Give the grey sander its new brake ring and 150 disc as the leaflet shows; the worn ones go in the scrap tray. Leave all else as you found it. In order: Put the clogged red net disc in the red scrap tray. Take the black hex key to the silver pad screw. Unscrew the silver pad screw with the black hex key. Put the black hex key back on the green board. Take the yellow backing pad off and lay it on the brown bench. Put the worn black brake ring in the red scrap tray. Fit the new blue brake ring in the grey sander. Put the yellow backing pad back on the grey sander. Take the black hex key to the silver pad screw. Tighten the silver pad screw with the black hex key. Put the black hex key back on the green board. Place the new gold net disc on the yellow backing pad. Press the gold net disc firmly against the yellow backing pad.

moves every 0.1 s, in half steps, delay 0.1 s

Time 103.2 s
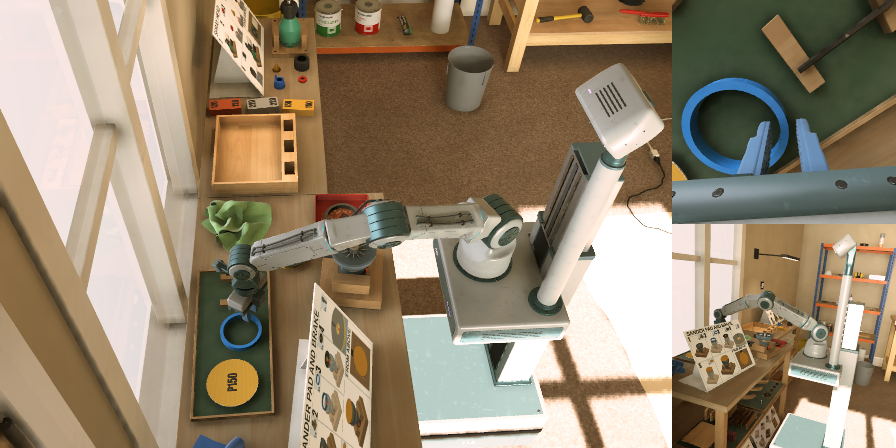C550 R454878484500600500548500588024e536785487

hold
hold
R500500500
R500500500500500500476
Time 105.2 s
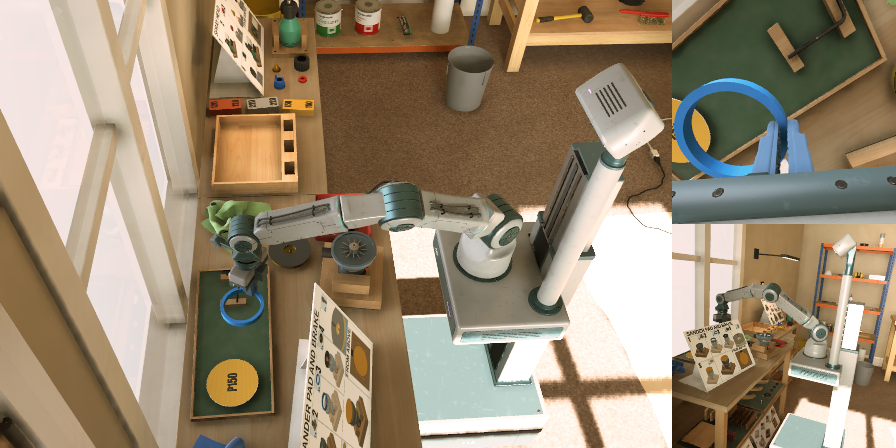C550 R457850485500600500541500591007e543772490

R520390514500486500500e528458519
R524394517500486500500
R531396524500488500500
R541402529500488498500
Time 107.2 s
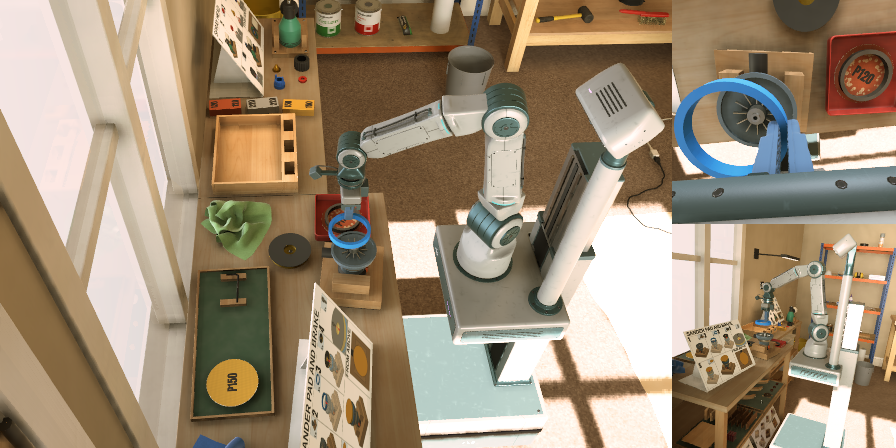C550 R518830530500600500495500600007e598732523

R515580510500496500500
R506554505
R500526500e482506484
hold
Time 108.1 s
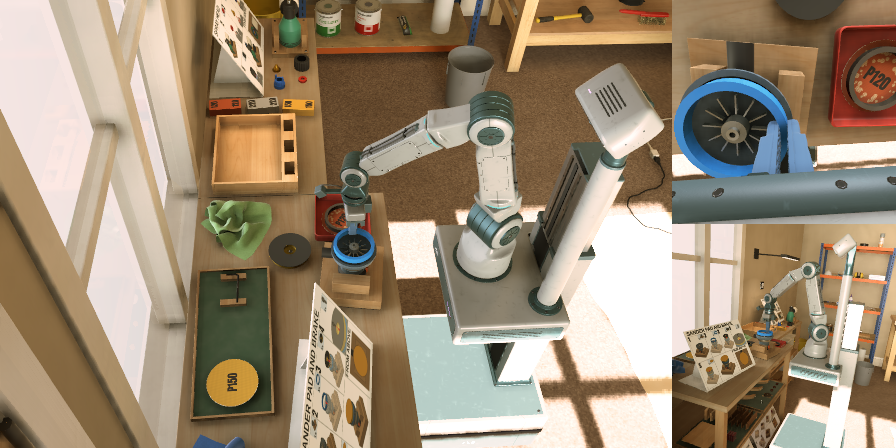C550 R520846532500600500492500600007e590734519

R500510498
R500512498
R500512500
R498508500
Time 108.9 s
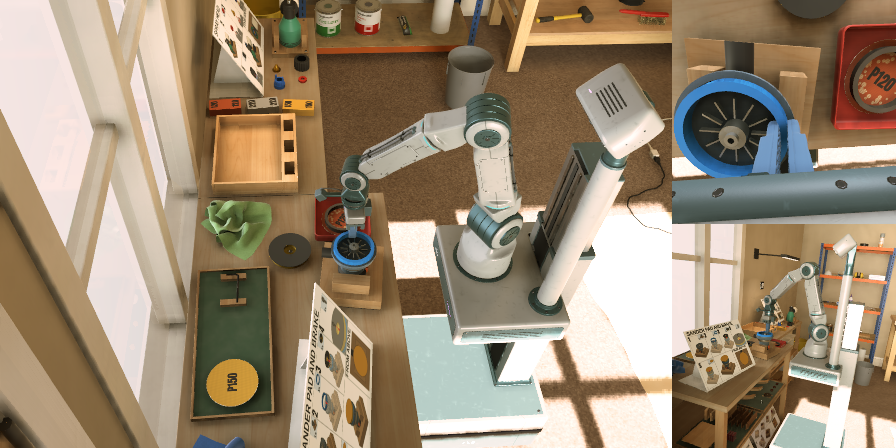C550 R520848531500600500493500600007e588734518

R500480500
R499460494500500500516
R501442474500500500500
R503440454
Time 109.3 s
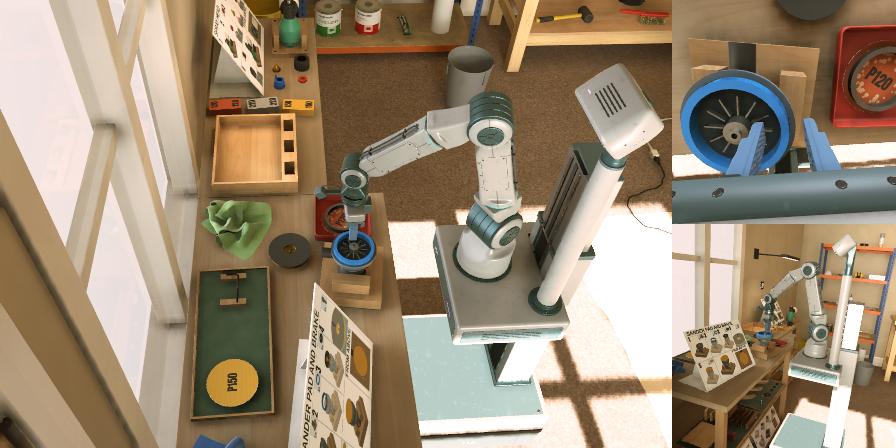C550 R520845531500600500493500600040e591733519

R505460460
hold
R500500500
R498500500
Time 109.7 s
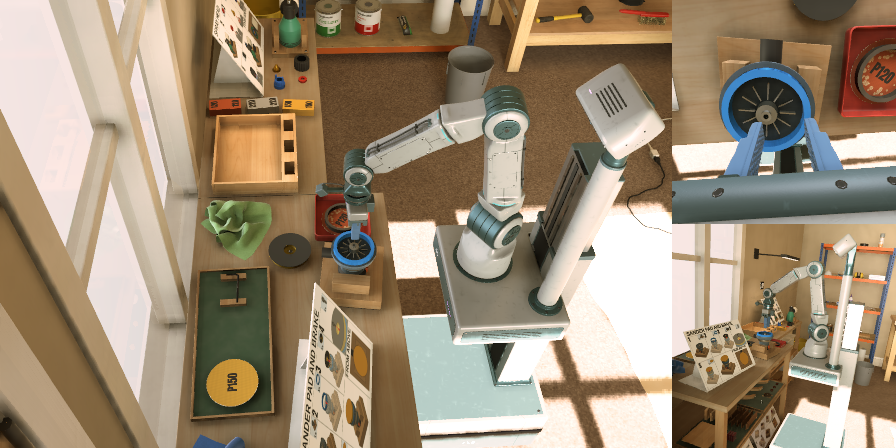C550 R521836524500600500493500600040e597732522

R496496502500502500514
R476476513498508502500
R453460525495516506500
R440462531491526509500
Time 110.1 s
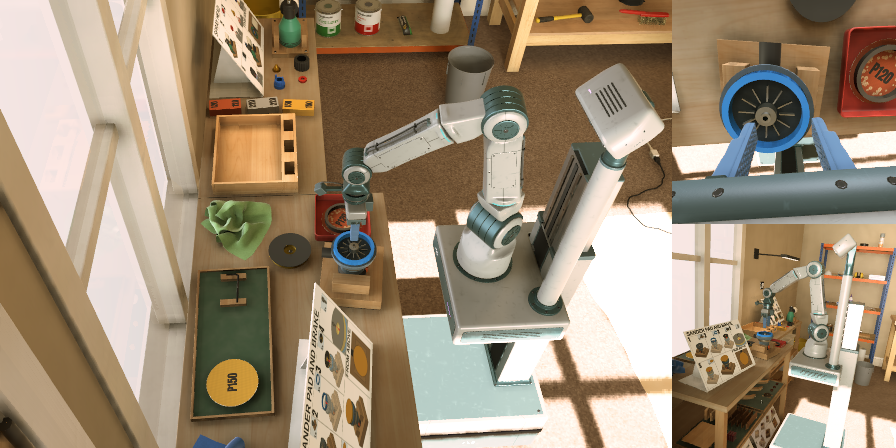C550 R519835525500600499495500600054e597732521

R438476531489532511500
R438488531489536511500
R436492533487536511500
R436496531485534510500
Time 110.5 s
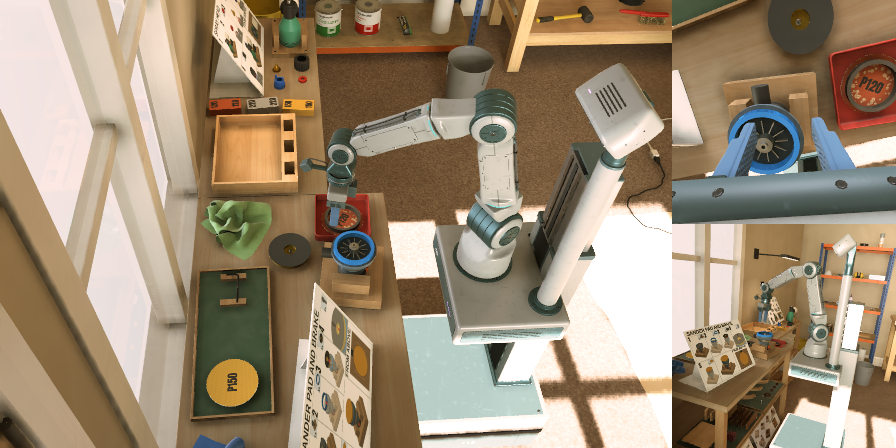C550 R507829531492599493515508599054e591733520

R436498531485534510500
R438500531485534508500
R438504531485534508500
R438512531483534508500
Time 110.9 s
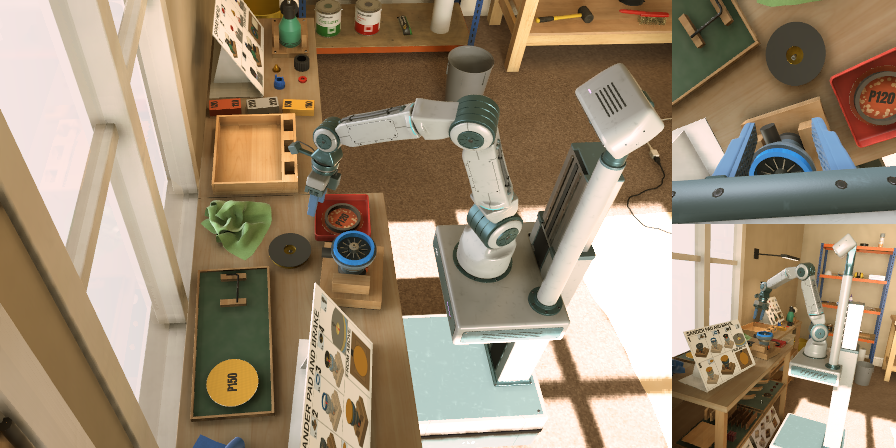C550 R494828538484598486538520591054e581737519

R440520529481534508500
R447530526481534508500
R453534523479538506500
R472524513476560495500e464520494
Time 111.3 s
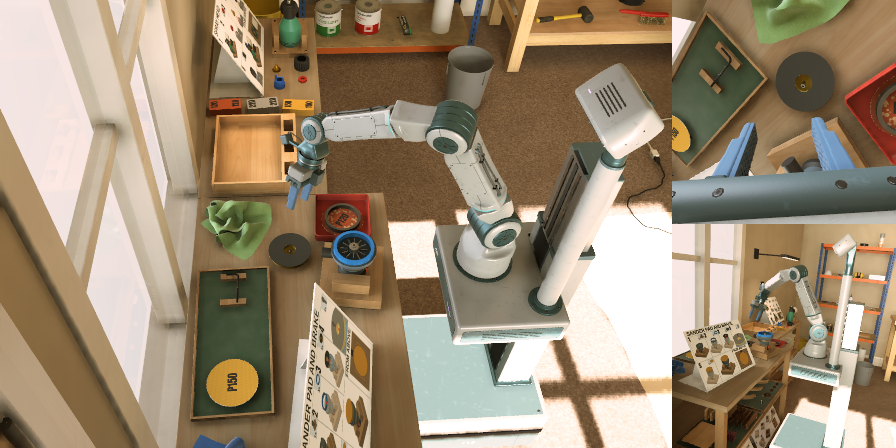C550 R482832544475594478556533576054e569741520

R489510505472582483500
R498500498471596476500
R500498500471598474500
R500500502469598474500
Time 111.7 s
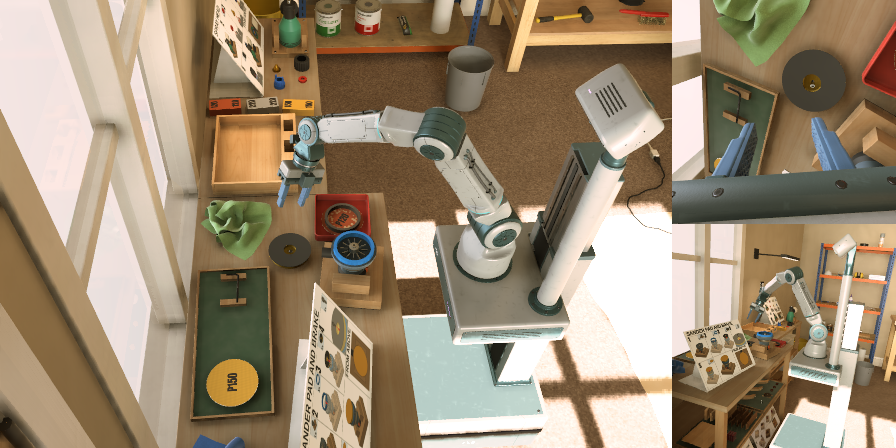C550 R478836545471593475584537539054e564744518

R500504500469594476500
R489524505472574485500
R477544509476550497500e462524500
R473560511477534503500
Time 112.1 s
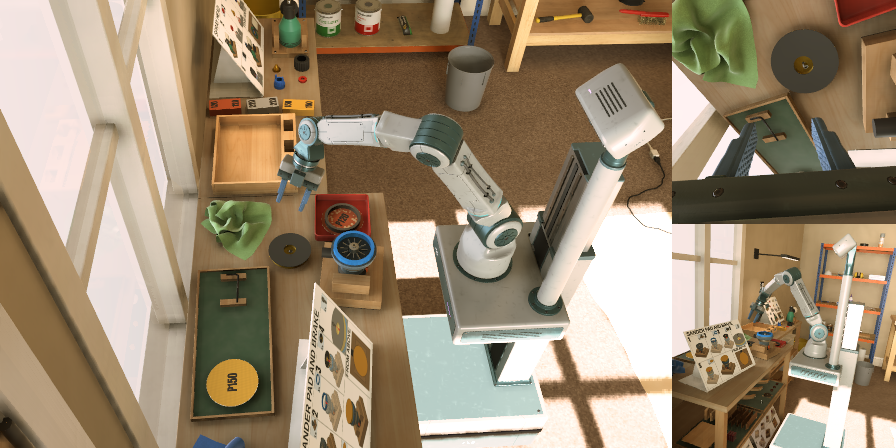C550 R477837545470592475592521466054e562746515

R477562509477530503500
R483562506475530503500
R485564506475530503500
R487564505476530501500
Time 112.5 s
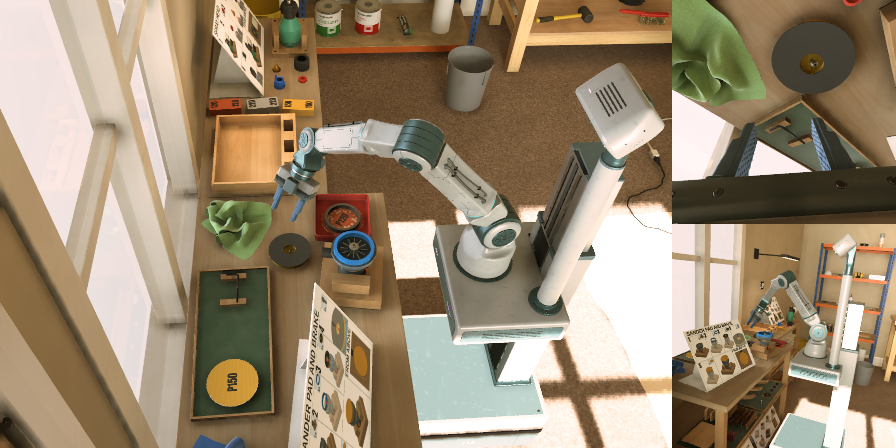C550 R473850547462587468580514442054e553752517

R488566503476528501500
R488574503478524499500
R487576505484518500500e454548519
R492550503490510501500
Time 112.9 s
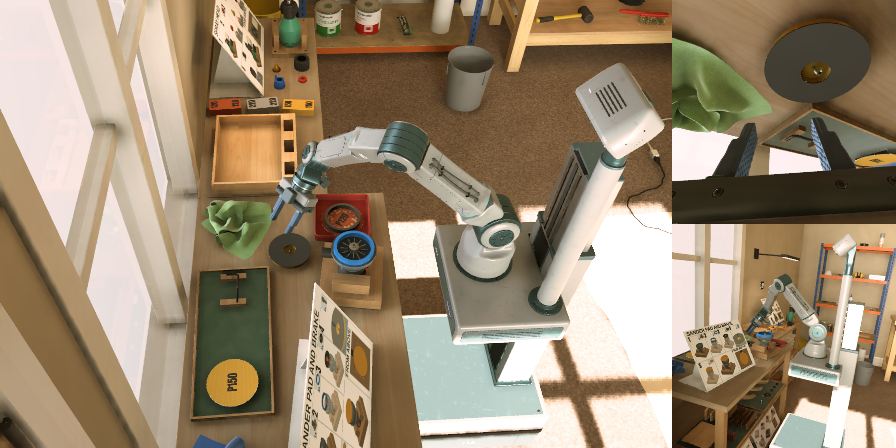C550 R470864548455581462567503426054e545759523

R498520500
hold
hold
R500520500
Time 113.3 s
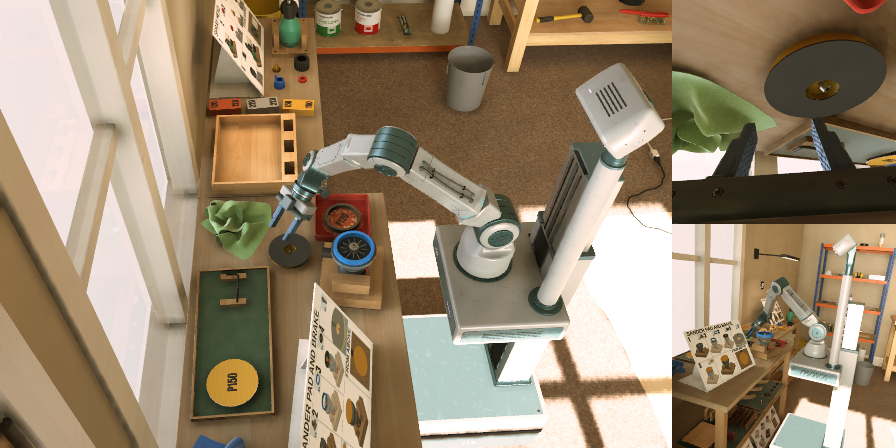C550 R469870549452579460564500423054e541763524

R500536500
R500540500
R500528500
R500518500
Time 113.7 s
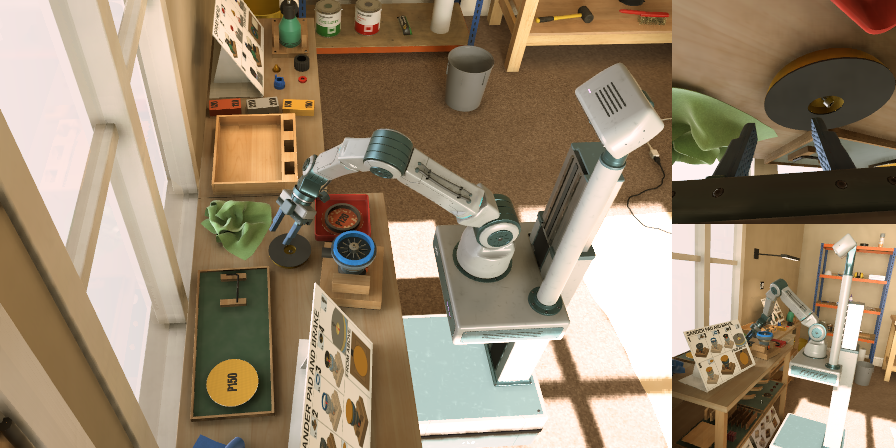C550 R469876549453579460564500423054e538767525

R500514500
R500514500
R500512500
R500508500
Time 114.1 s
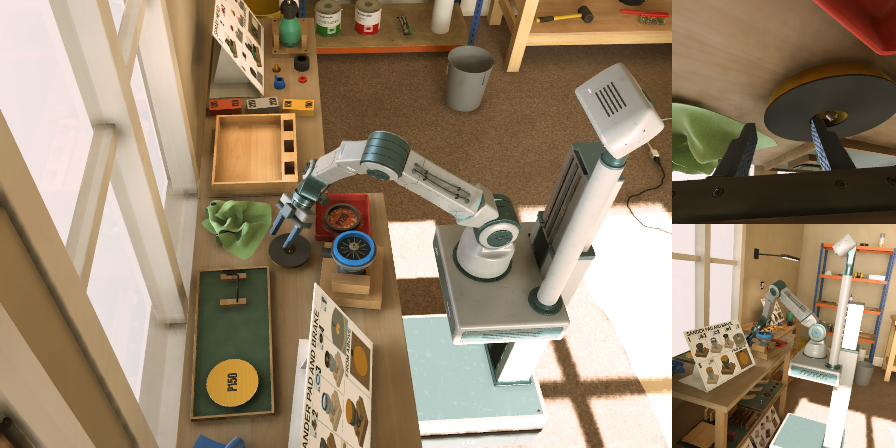C550 R469879548453579460564500423054e537769525

hold
hold
hold
R502502496500500500494
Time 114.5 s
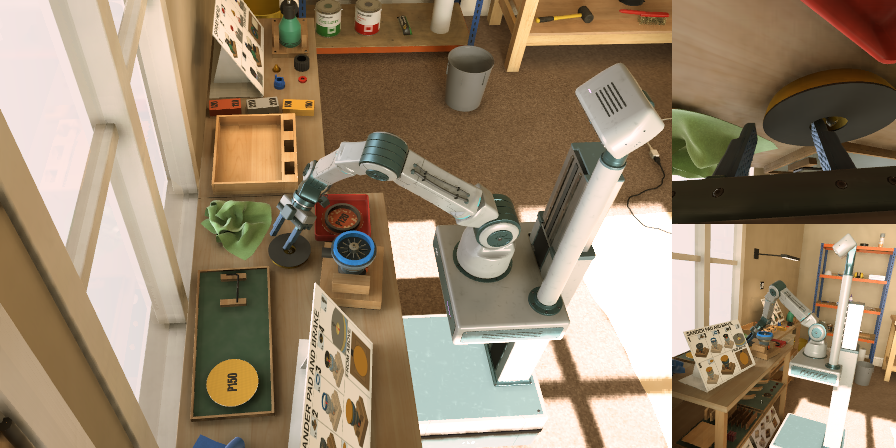C550 R469880548453579460564500423054e536769526

R507502493500500500460
R505502494500500500460
R502502498502500500490
R500502500502500498490
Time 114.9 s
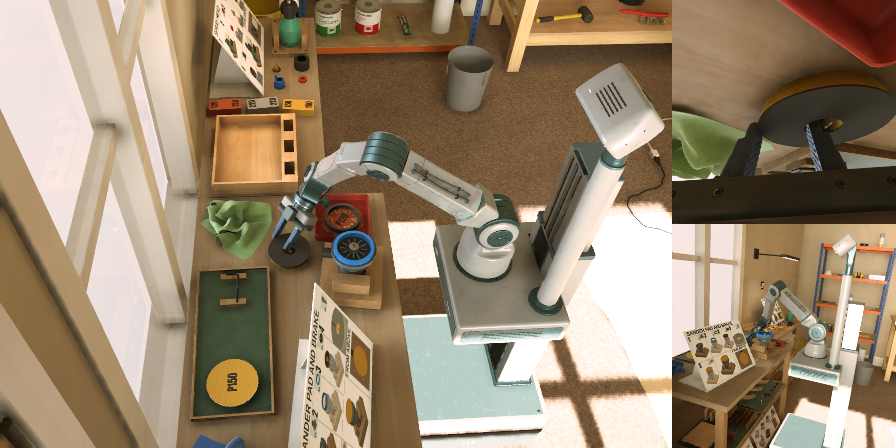C550 R470881548452578460564500423044e536769525

R500498500500500498490
R500484500
R500468500
R500460500
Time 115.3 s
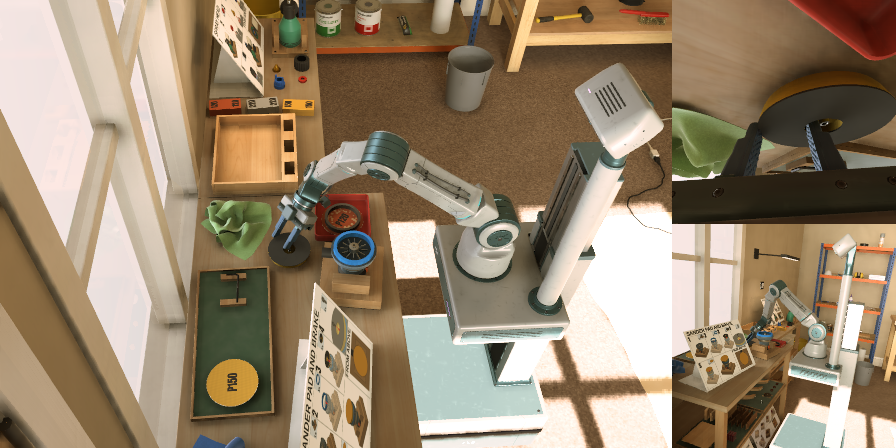C550 R470879548453579461564500423044e537768525

R500464498e515482490
R500478498
hold
hold
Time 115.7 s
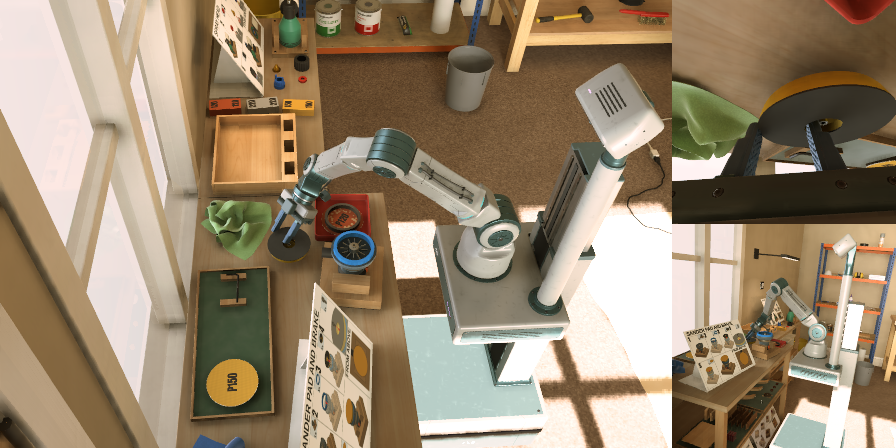C550 R470873547453579461564500423044e540764523

hold
R502460498500496500500
R504418496500490500500
R508392497500482500500
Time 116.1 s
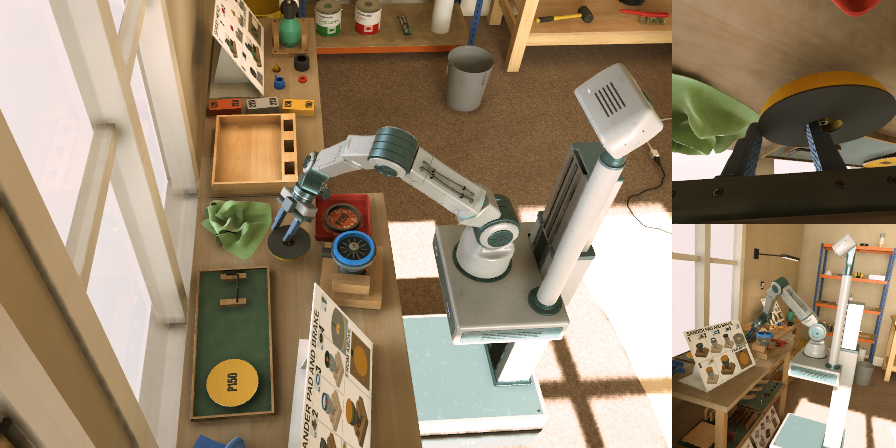C550 R470871547453579460565500424044e541763523

R509398495500478498500
R509400495500476498500e537466496
R511398493500476500500e535470496
R515398490500476500500
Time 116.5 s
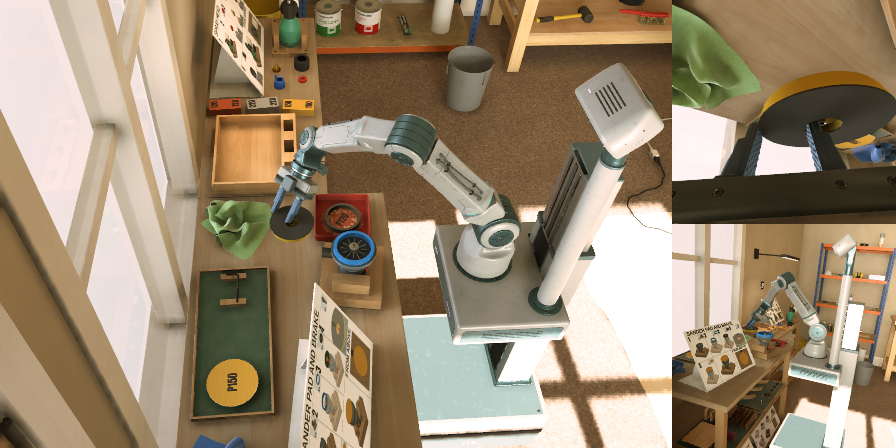C550 R472847546461580454576500435044e550754523

R522404486498476500500
R541422475498476502500
R559450462496476502500
R563500459496480502500
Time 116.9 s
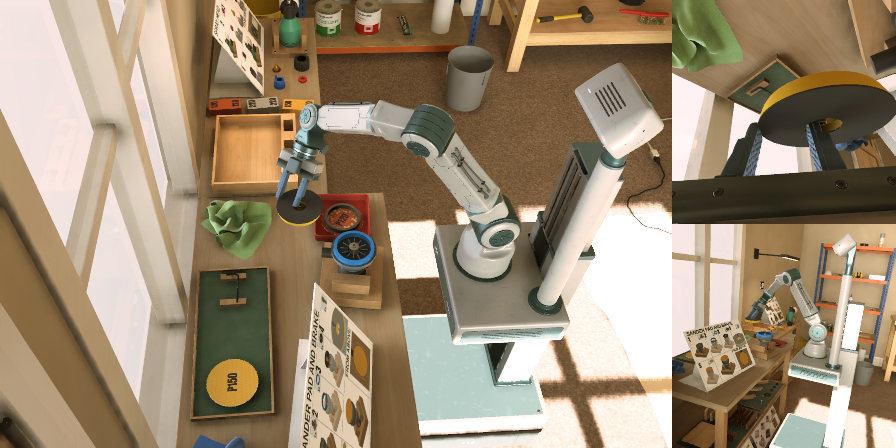C550 R478829542468579448586501449044e559747523

R554540464498484500500
R533544480
R513518491
hold
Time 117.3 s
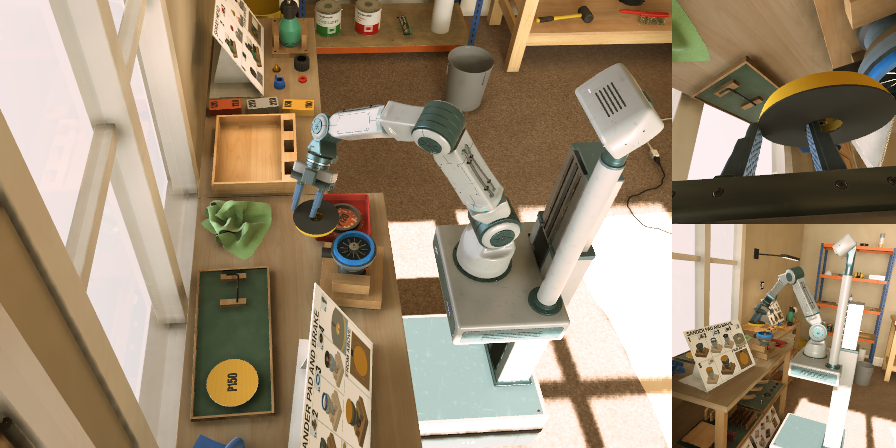C550 R487834536473578444590500457044e564744523

hold
R532504482
R565506463498500502500
R586506452
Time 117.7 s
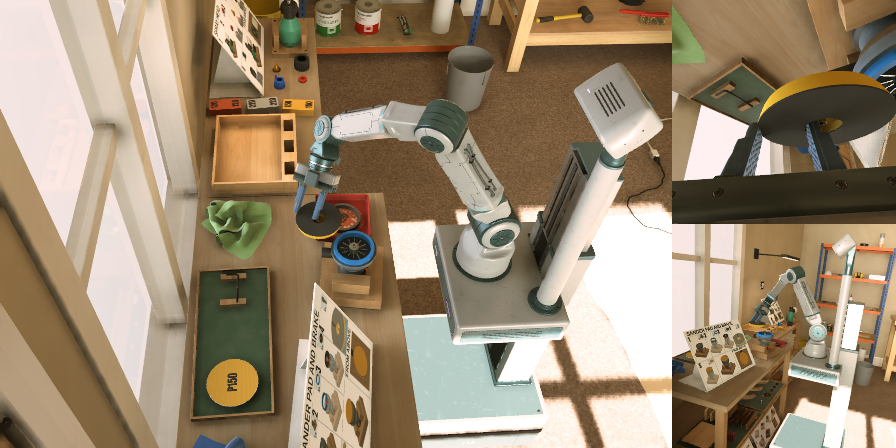C550 R489835535473578444590500457044e566743522

R584506451
R582510451
R578510455
R552512472
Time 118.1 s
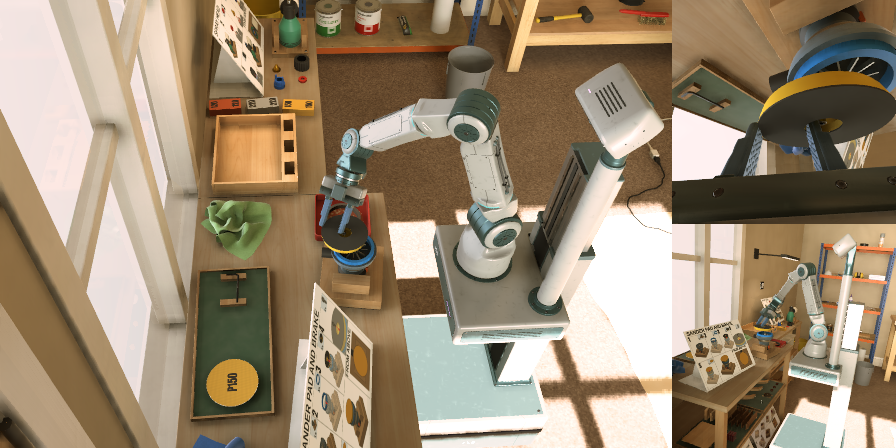C550 R508837524472578444590501456044e582736523

R519516490
R500516500
R498512500
hold
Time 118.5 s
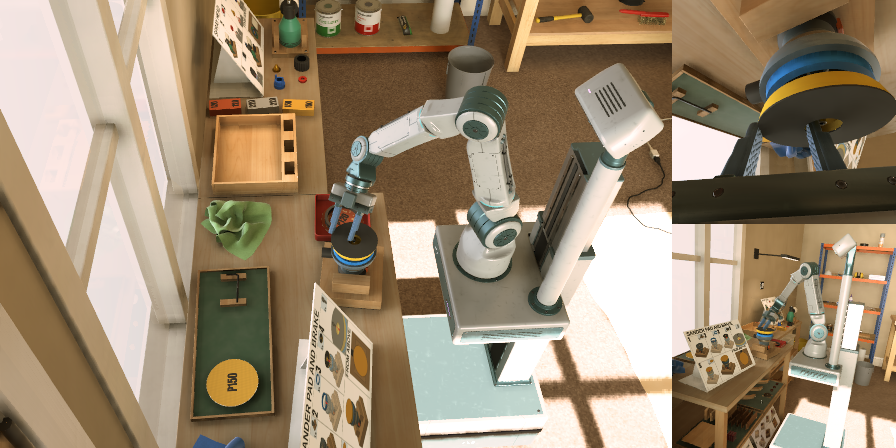C550 R512840522472578443590501457044e587734524

R500502500
R500500502
hold
hold
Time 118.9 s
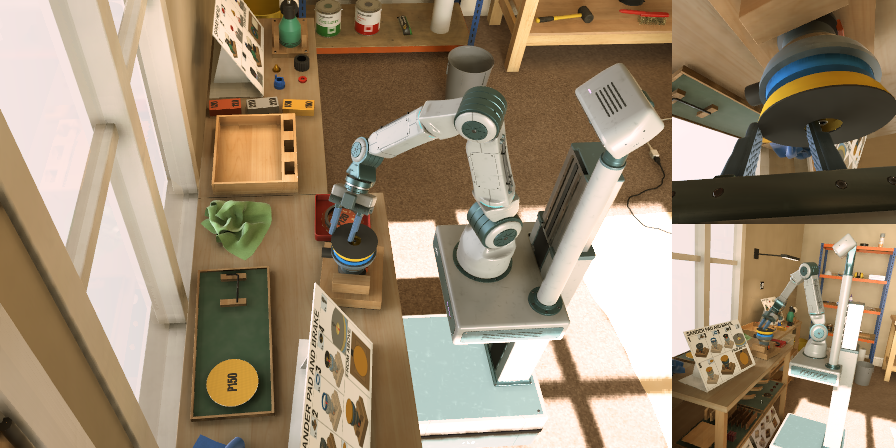C550 R512840522472578444590501457044e586734524

hold
R500502500
R500506500
R500510500
R500508500500500498500
